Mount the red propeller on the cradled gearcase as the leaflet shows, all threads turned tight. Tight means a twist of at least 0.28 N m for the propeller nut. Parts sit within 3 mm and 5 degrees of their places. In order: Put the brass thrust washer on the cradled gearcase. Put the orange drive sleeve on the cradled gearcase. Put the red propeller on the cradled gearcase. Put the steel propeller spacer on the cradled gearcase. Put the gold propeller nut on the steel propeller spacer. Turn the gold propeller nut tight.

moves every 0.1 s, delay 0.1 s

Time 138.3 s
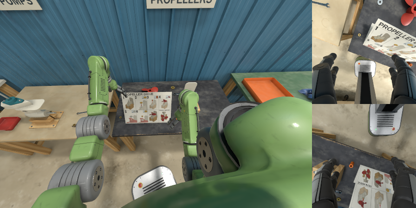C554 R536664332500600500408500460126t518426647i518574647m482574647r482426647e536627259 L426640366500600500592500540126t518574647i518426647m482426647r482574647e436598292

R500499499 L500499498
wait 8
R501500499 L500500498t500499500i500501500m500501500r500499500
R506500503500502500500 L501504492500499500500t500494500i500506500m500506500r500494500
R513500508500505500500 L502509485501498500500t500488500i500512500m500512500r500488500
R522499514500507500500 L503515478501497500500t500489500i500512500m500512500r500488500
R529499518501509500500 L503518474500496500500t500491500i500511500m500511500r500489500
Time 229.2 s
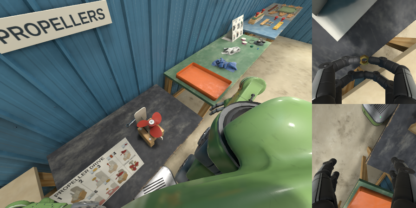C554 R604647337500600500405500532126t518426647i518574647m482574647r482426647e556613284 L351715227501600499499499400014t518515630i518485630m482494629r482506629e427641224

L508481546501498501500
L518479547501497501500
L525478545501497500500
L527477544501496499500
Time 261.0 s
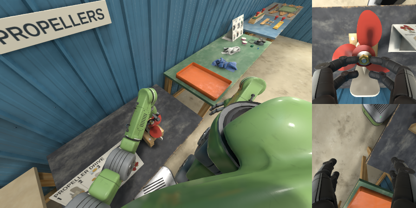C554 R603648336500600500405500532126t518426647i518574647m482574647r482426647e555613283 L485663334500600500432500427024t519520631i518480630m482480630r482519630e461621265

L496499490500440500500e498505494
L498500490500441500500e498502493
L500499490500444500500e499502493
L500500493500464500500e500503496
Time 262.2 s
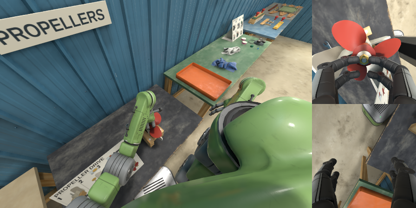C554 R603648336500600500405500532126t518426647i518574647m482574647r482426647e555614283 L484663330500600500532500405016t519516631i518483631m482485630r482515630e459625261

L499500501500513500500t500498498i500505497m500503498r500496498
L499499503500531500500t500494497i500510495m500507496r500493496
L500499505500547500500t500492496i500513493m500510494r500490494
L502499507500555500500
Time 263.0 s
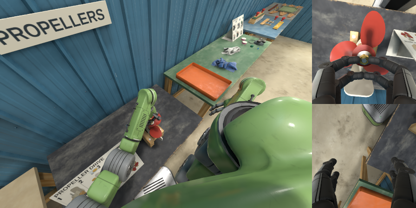C554 R603648336500600500405500532126t518426647i518574647m482574647r482426647e555614283 L486663335500600500421500439014t519515631i518485631m482493627r482506627e460619264

L508499502500556500500
L508499500501556500500t500493496i500513494m500504498r500497498
L508499498501557500500i500512494m500503498
L508499496500557500500m500502499r500498499
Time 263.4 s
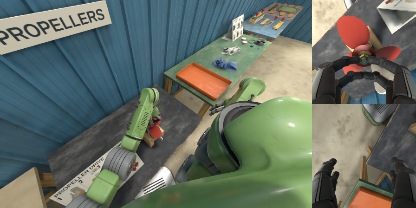C554 R603648336500600500405500532126t518426647i518574647m482574647r482426647e555614283 L489663336500600500401500516014t519515631i518485631m482493627r482506627e462616265

L508499495500557500500t500494497i500511495
L506499493500556500500
L505499492500556500500m500501499r500499499
L504500491500556500500i500510495
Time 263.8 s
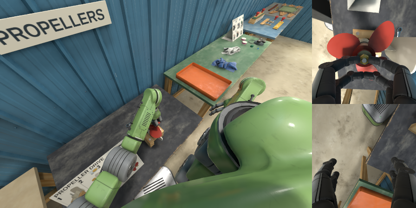C554 R603648336500600500405500532126t518426647i518574647m482574647r482426647e555614283 L492663334500600500444500583015t519515631i518485631m482493627r482506627e463613263

L502500490500556500500m500501500
L500499490500557500500
L499499490500557500500
L497499490500557499500
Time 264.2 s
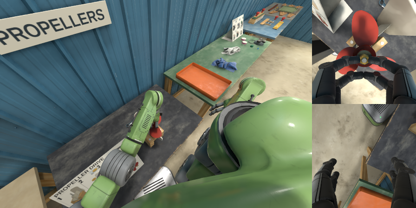C554 R603648336500600500405500532126t518426647i518574647m482574647r482426647e555614283 L493663330500600500523500597015t519515631i518485631m482493627r482506627e462611260

L495499491500556499500
L494500492500556500500
L493500493500557500500
L492499495500557500500
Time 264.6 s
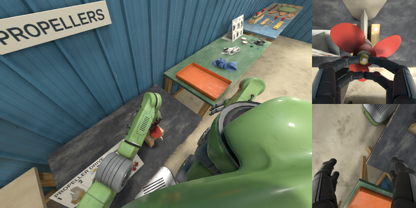C554 R603648337500600500405500532126t518426647i518574647m482574647r482426647e555614283 L491664327500600500586500550015t519515631i518485631m482493627r482506627e460608257

L491499496500557500500
L491499498500556500500
L491500500500553500500e497497499
L494499500501534500500e498500500
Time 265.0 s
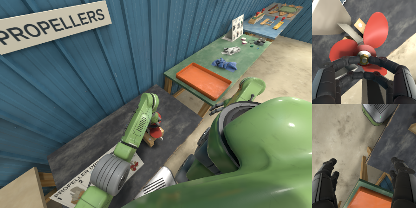C554 R603648337500600500405500532126t518426647i518574647m482574647r482426647e555613283 L487663327500600499596500473015t519515631i518485631m482493627r482506627e459605256

L498499499501513500500e500500500
L499499499500502500500
hold
hold
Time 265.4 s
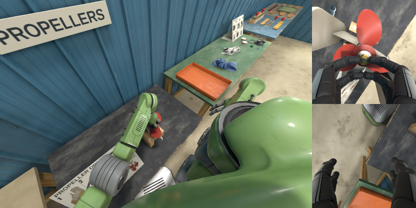C554 R603648337500600500405500532126t518426647i518574647m482574647r482426647e555613283 L487664327500600500593500462015t519515631i518485631m482493627r482506627e458605255

Lt500495497i500508496
Lt500498499i500503499m500501500r500499500
L500499499500498500500t500501500i500499500m500499500r500501500
L501499498500493500500t500501500r500502500
L503500498500476500500t500502500i500498500m500498500r500502500
L506500498500459500500t500503500i500498500m500497500r500503500
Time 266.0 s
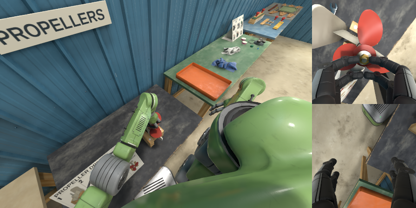C554 R603648337500600500405500532126t518426647i518574647m482574647r482426647e555614283 L487663327500600500597500477018t519517631i518483631m482492628r482508627e459606256

L508499499500450500500t500505500i500495500m500492501r500507501
L508499500501448500500t500503500i500497500m500491502r500509502
L507499501501448500500t500500499i500499499r500508502
L506500502500451500500m500495502r500506502
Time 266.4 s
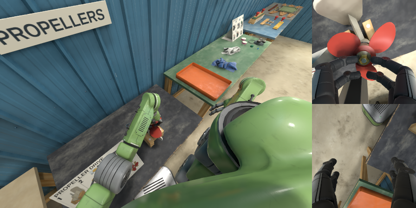C554 R603648337500600500405500532126t518426647i518574647m482574647r482426647e555614283 L491663328500600500588500548025t519521631i518480631m482483629r482516629e460610257

L503500501500469500500
L501500500500488500500
hold
L499500498
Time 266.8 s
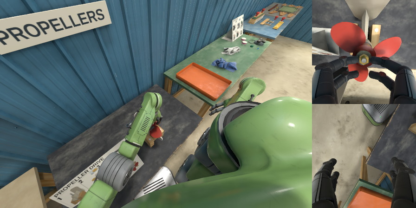C554 R603648336500600500405500532126t518426647i518574647m482574647r482426647e555614283 L492664328500600500571500570023t519520630i518480631m482481630r482519630e461611258

L499500498
hold
hold
Lt500494500i500505500m500505500r500496500
hold
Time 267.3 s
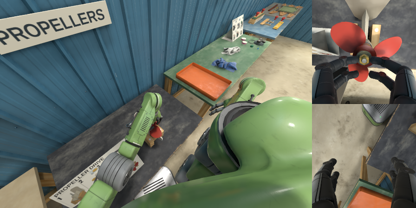C554 R603648336500600500405500532126t518426647i518574647m482574647r482426647e555614283 L492664328500600500571500570022t519518630i518481631m482482630r482518630e461611258

Li500505500r500496500
Lt500501500i500500499m500505500r500496500
Lt500502500r500496501
Lm500505501r500496501
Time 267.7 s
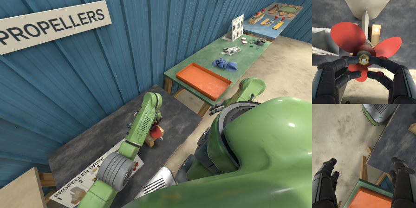C554 R603648336500600500405500532126t518426647i518574647m482574647r482426647e555614283 L492664328500600500571500570018t519517631i518483630m482488630r482513630e461611258

Lm500505500r500495500
Li500500501m500505500r500495500
Lm500505500r500495500
Lm500504500r500495500
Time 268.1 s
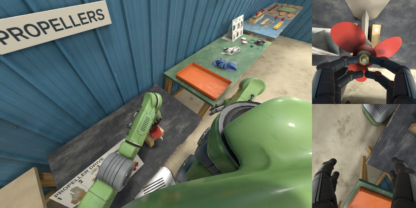C554 R603648337500600500405500532126t518426647i518574647m482574647r482426647e555614283 L492664328500600500571500570019t519517631i518483631m482493631r482508631e461611258

Lt500494498i500507497m500506496r500494496
Lt500486493i500519490m500517488r500483488
Lt500480487i500527481m500525478r500475478
Lt500480486i500528479m500526477r500474477
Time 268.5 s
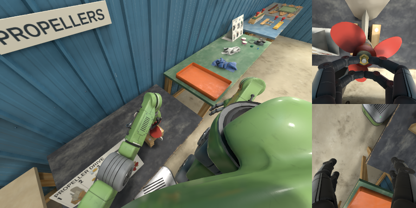C554 R603648336500600500405500532126t518426647i518574647m482574647r482426647e555613283 L492664328500600500571500570014t519514630i518485630m482495629r482506629e461611258

Li500529479m500526478r500474478
Lt499480487
hold
hold
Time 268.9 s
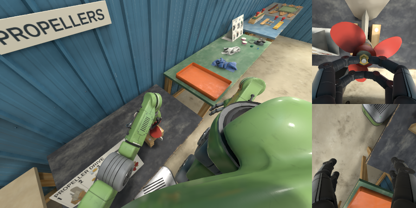C554 R603648336500600500405500532126t518426647i518574647m482574647r482426647e555613283 L492664328500600500571500570013t519514631i518485630m482496629r482506629e461611258

hold
L499500498500504499500
L498501497500511499500
L497502497500516500500
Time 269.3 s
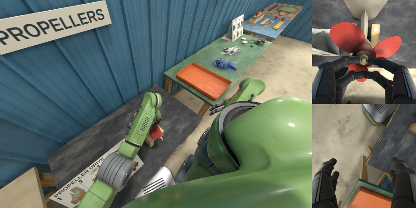C554 R603648336500600500405500532126t518426647i518574647m482574647r482426647e555613283 L492664328500600500574500567013t518514631i518484630m482496629r482506629e461611258

L497503497500517500500
L497503497500518500500
L497504497500518500500
L496504497500518500500
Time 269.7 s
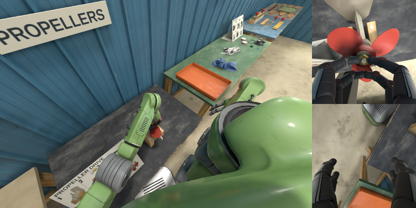C554 R603648337500600500405500532126t518426647i518574647m482574647r482426647e555614283 L491664328500600500590500544013t518513631i518484630m482496629r482506629e460610257

L496503497500518500500
L496503498499518500500
L496503498499518500500
L496503498499519500500
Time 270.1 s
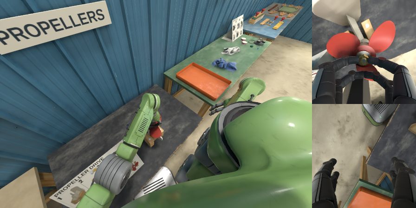C554 R603648337500600500405500532126t518426647i518574647m482574647r482426647e555614283 L489664327500600500598500520013t518514631i518484630m482496629r482506629e459609256

L496503498499519500500
L496503499499519500500
L496504499500518500500
L496504499500518500500
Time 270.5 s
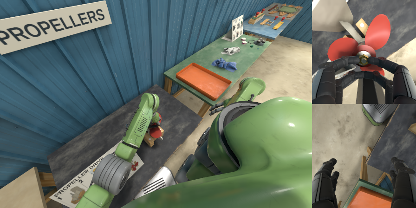C554 R603648337500600500405500532126t518426647i518574647m482574647r482426647e555614284 L488664327500600501600500495014t518514631i518484630m482496629r482506629e459608256

L496503500499519500500
L496503500499520500500
L496503500499519500500
L496503500499519500500
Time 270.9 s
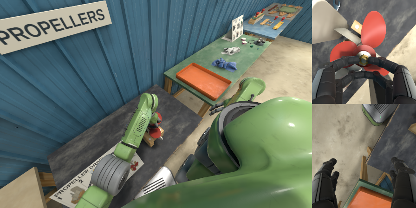C554 R603648337500600500405500532126t518426647i518574647m482574647r482426647e555614283 L487664328500600500595500470014t518514631i518484631m482496629r482506629e459607256

L496504500499519500500t500480485
L496504500500516500500
hold
L498504498499504501500
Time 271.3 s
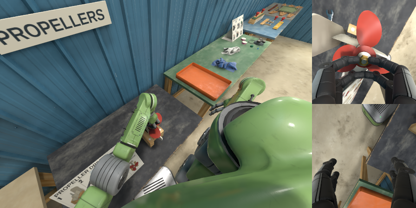C554 R603648337500600500405500532126t518426647i518574647m482574647r482426647e555614283 L486664328501600501588500452015t518515631i518484631m482496629r482506629e458607256

hold
hold
hold
L499500498500500500500t501489493i500517491m500515490r500485490
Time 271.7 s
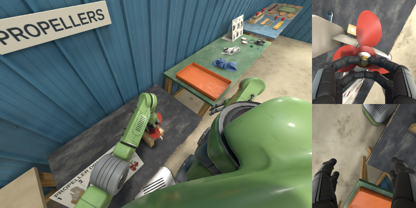C554 R603648337500600500405500532126t518426647i518574647m482574647r482426647e555614283 L487664328501600500587500452015t518514631i518484631m482496629r482506629e458606256

L498501498499501500500t501500500i500501500m500501500r500499500
L498500498t500501500i500499500m500499500r500501500
L499499498t499502500i500498500m500499500r500501500
L499499498500500501500t499502499i500498500m500499499r500501499
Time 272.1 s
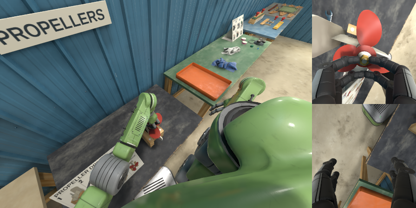C554 R603648337500600500405500532126t518426647i518574647m482574647r482426647e555613283 L486664328501600500587499451018t518516631i518483631m482494630r482508630e458606256

L499498498t500503499i500497500m500498499r500502499
Lt500508501i500492500m500488500r500512500
Lt500506500i500495500m500487501
L500499499t500502500i500498500
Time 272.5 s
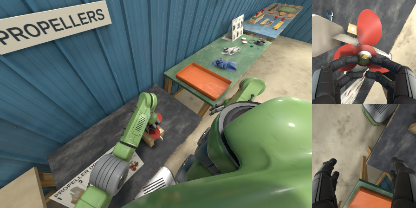C554 R603648337500600500405500532126t518426647i518574647m482574647r482426647e555613283 L486663327500600500587500451030t518523631i518477631m482485630r482516630e458606256

Lt501497500i500502500
Li500503499
Lm500499500
Lt500499499r500501500
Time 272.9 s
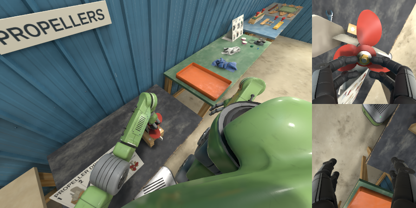C554 R603648336500600500405500532126t518426647i518574647m482574647r482426647e555613283 L486663328500600500587500451025t519520631i518480630m482480631r482520630e458606256

hold
L499498498t500503499i500497500m500497500r500503500
L499491498t500509500i500492500m500491500r500508500
L499482499t500513502i500487503m500486503r500513503
L500471499t500514507i500485508m500485508r500515508e501492503
L500464499t500510508e502491505
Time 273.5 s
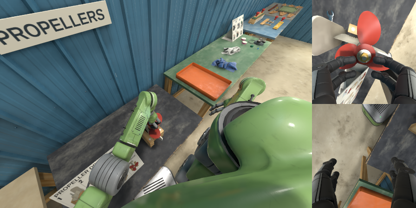C554 R603648337500600500405500532126t518426647i518574647m482574647r482426647e555613283 L486658328500600500587500451044t519530632i518471632m482470632r482529632e458603256

L500460499e502488506
L499462498e502487506
L499468499e502489506
L500477499
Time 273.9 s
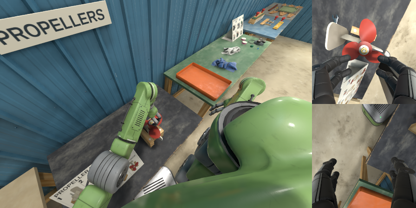C554 R603648336500600500405500532126t518426647i518574647m482574647r482426647e555614283 L486643328500600500587500451060t519538639i518462638m482462638r482538638e459599258

L500488499
hold
L499500498
hold
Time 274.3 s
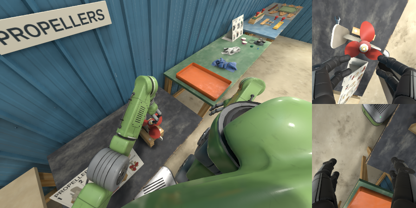C554 R603648336500600500405500532126t518426647i518574647m482574647r482426647e555614283 L486639328500600500587500451060t519538639i518462638m482462639r482538638e459597258

hold
hold
hold
hold
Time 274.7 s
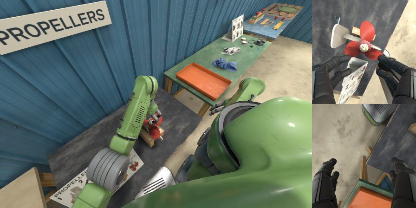C554 R603648336500600500405500532126t518426647i518574647m482574647r482426647e555614283 L486639328500600500587500451060t519538639i518462638m482462639r482538638e459597258

hold
hold
hold
hold
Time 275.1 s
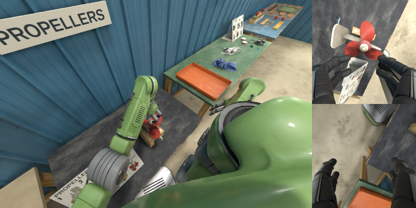C554 R603648336500600500405500532126t518426647i518574647m482574647r482426647e555614283 L486639328500600500587500451060t519538639i518462638m482462639r482538638e459597258

done
